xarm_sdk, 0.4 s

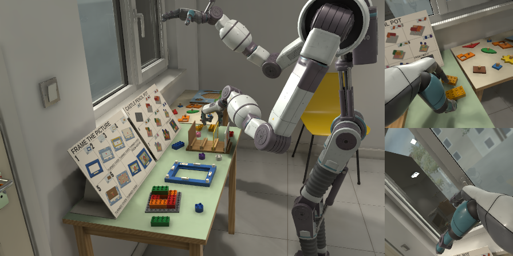R 822 -79 1348, 7 98 -21, 98 -3 19, 119, tips 21 -14 152, 30 130 154, 6 130 155. L 622 -81 789, 12 -30 -95, -97 -26 -4, 38, tips 21 -18 153, 21 -98 155, 8 -55 93. Camera -134 1556 1510, 44 -81 -38, -89 -46 -3
right.set_servo_cartesian([822.2, -78.7, 1347.9, 137.5, -73.4, 129.7])
right.set_gripper_position(850)
right.move_thumb(21.3, -13.6, 151.9)
right.move_index(29.9, 129.6, 153.6)
right.move_middle(5.8, 130.2, 154.5)
left.set_servo_cartesian([622.0, -81.4, 788.6, -177.7, -18.5, -75.8])
left.set_gripper_position(272)
left.move_thumb(21.0, -18.1, 153.2)
left.move_index(21.0, -98.1, 155.0)
left.move_middle(8.3, -54.9, 92.5)

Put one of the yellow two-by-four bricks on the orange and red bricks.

right.set_servo_cartesian([822.1, -78.8, 1347.9, 137.6, -73.4, 129.6])
right.move_thumb(21.2, -13.5, 151.9)
right.move_middle(5.7, 130.2, 154.5)
left.set_servo_cartesian([621.9, -82.2, 767.0, -177.8, -18.4, -76.6])
left.set_gripper_position(129)
left.move_thumb(21.3, -32.6, 153.2)
left.move_index(22.5, -83.5, 155.0)
left.move_middle(8.3, -55.0, 92.2)
